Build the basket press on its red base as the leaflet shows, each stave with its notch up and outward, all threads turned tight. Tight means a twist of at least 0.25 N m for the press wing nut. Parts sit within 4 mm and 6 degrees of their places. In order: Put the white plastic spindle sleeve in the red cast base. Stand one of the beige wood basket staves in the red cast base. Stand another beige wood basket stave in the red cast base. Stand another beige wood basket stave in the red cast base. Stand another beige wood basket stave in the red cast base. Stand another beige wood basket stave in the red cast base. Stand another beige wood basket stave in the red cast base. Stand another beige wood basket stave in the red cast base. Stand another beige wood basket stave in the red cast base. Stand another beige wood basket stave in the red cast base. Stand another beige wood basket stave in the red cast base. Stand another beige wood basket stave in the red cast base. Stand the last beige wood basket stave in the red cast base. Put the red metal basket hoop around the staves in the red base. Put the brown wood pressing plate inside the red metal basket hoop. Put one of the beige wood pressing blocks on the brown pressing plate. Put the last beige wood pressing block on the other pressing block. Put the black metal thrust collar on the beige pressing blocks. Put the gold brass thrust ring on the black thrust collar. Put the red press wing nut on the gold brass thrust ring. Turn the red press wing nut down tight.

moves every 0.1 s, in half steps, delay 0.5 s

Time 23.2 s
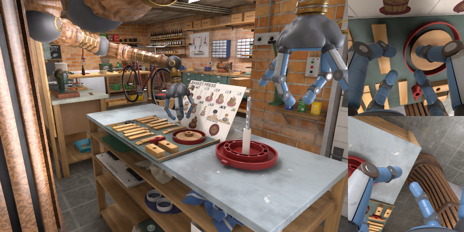C515 R575527385500600500403500475028t500476679i643500660m500524679r354500657e536472289 L505588556508599490598491485056t500537679i537500679m500462679r463500679e400489576

hold
hold
hold
L498500498
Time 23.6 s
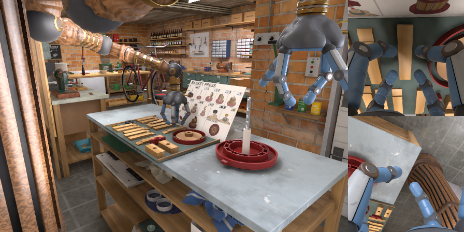C515 R576527385500600500403500475028t500476679i643500660m500524679r354500657e536472289 L501595561501600499599499485056t500537679i537500679m500462679r463500679e403489576

L498500498
hold
L498500500
hold
L498502500
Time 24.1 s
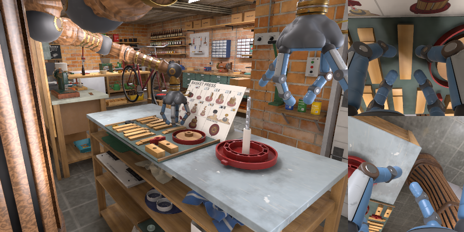C515 R575527385500600500403500475028t500476679i643500660m500524679r354500657e536472289 L501595560501600499599499484056t500537679i537500679m500462679r463500679e403489576

L496514502500502500500
L496528504502502500500
L496530502
L496526502
L496520500500500500500
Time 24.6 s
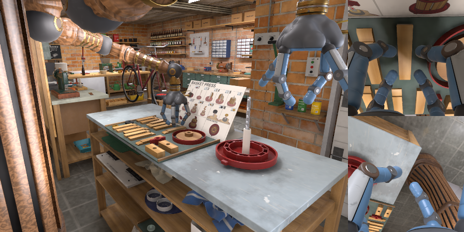C515 R575527385500600500403500475028t500476679i643500660m500524679r354500657e536472289 L501595560501600499599499484056t500537679i537500679m500462679r463500679e403489576

L498514500
hold
L496500500
Lt500498500i497500500m500503500r503500500
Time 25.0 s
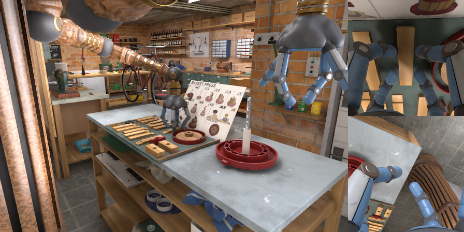C515 R575527385500600500403500475028t500476679i643500660m500524679r354500657e536472289 L501601561500600500599500483056t500537679i537500679m500462679r463500679e404492575

Lt500492500i492500500m500508500r509500500
Lt500489500i488500500m500512500r512500500
Lt500494500i495500500m500505500r504500500
Lt500498497i493501496m499506496r506500496
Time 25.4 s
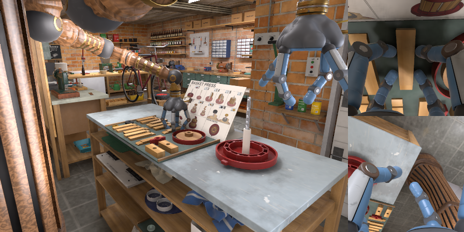C515 R575527385500600500403500475028t500476679i643500660m500524679r354500657e536472289 L501603561500600500599500483056t500537679i537500679m500462679r463500679e405493575

Lt500493495i486502492m499513492r513499492
Lt500490493i482502489m499517490r518499489
Li485503492m498515493r516497492
Li487505494m495511495r513495494
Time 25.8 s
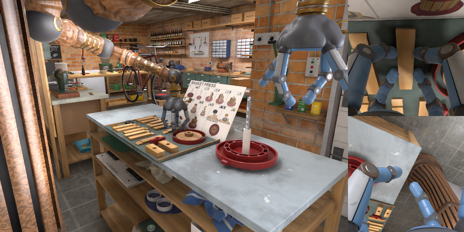C515 R575527385500600500403500475028t500476679i643500660m500524679r354500657e536472289 L501603561500600500599500483045t500532680i533499680m501467680r468500681e405493575

Li489509495m493509496r511493495
Li489510495m492509496r511492495
Li489511495
hold
